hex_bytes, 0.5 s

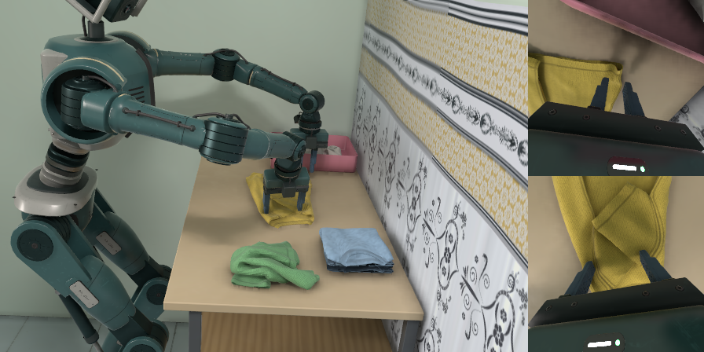R 89 625 1371, -1 94 35, 98 -6 18, 80. L 166 605 1625, 0 100 0, 99 0 12, 27. Base. Camera 646, 2 37 93, 100 -6 0

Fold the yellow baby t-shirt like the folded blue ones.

80080080080080080045383D83D91B8057FC7BBC24800800800
